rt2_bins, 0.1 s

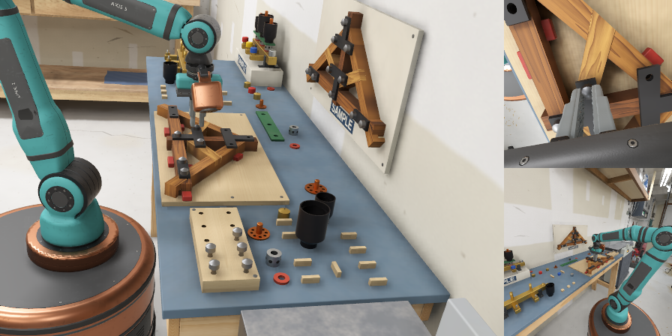R 362 -173 68, 1 0 -100, 98 -22 1, 12. Base. Camera -62 -1352 560, 41 80 -44, 91 -40 10

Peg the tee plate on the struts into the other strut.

0 128 127 136 128 128 128 231 128 128 128
